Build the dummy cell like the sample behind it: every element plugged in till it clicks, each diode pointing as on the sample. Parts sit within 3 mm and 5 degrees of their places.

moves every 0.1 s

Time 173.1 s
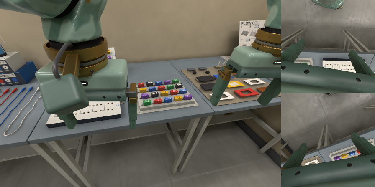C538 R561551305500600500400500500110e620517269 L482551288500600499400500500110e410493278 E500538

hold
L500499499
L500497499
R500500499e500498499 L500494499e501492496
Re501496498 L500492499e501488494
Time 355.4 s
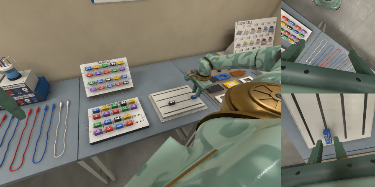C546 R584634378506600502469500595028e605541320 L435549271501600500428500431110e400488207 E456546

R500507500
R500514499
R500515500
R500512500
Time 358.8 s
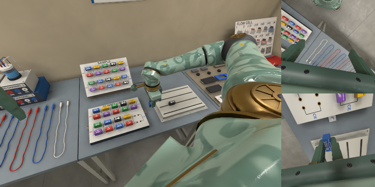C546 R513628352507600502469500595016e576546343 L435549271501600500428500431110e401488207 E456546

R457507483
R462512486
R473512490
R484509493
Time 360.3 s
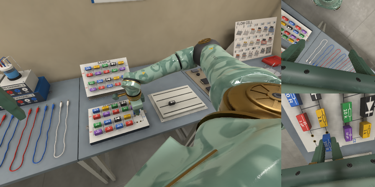C546 R495635345507600502469500595016e558552348 L435549271501600500428500431110e401488207 E456546

R500507500
R501509499
R501511499
R501514500
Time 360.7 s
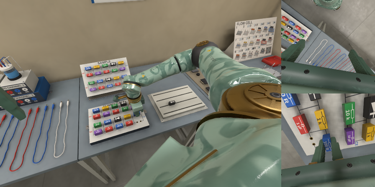C546 R495639345507600502469500595016e557554348 L435549271501600500428501431110e400488207 E456546

R501516500
R501514500
R501510500
R501504500
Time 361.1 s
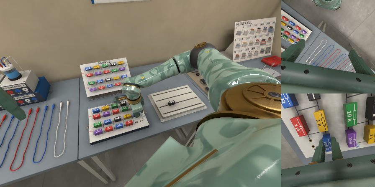C546 R495641346507600503469500595016e556555348 L435549271501600500428501431110e400488208 E456546

R501498500
R501496500e500495501
hold
hold
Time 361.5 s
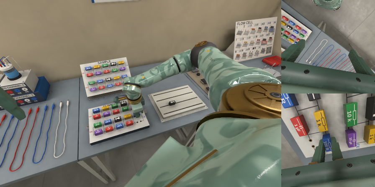C546 R495641345507600502469500595016e557554347 L435549271501600500428500431110e401488207 E456546

hold
R501496500500500500512
hold
hold
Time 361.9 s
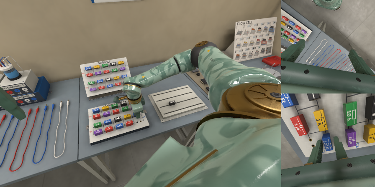C546 R495640345507600502469500595028e557554347 L435549271501600500428500431110e401488207 E456546

hold
R499498500
R499489500
R501481500
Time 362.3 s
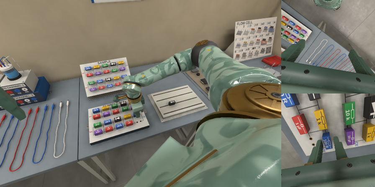C546 R495638345507600502469500595028e557553348 L435549271501600500428500431110e401488207 E456546

R509481502
R519485507
R530488512
R539489515
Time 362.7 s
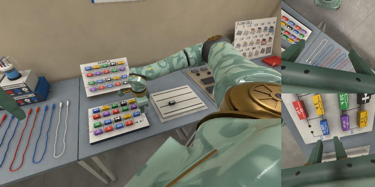C546 R503631348507600502469500595028e566548346 L435549271501600500428501431110e401488207 E456546

R543493516
R543497516
R542499516
R542500516
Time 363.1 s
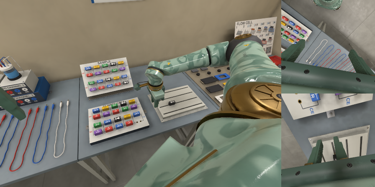C546 R522629356506600502469500595028e583545339 L435549271501600500428501431110e400488207 E456546

R543501516
R542502516
R538506514
R534510512
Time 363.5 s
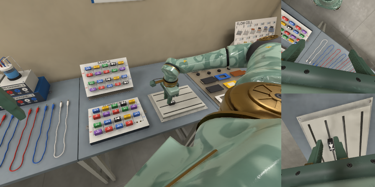C546 R540631363506600502469500595028e594544332 L435549271501600500428501431110e400488207 E456546

R525510509
R515507506
R507503502
R502501500
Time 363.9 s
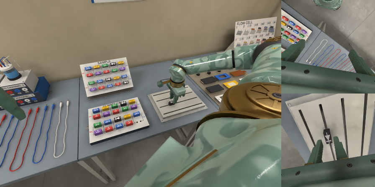C546 R547634365506600502468500595028e596543329 L435549271501600500428500431110e400488207 E456546

hold
hold
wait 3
R499499500
hold
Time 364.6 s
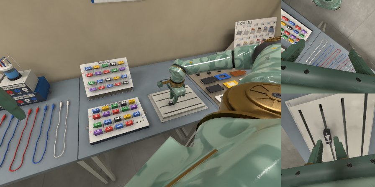C546 R547634366507600502469500595028e596543329 L435549271501600500428500431110e400488207 E456546

hold
hold
R501508499
R501516499
R501516499
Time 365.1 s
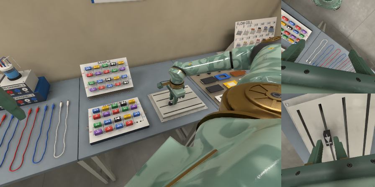C546 R547638365507600502469500595028e595544331 L435549271501600500428500431110e400488207 E456546

R500513500
R500508500
R500504499
hold
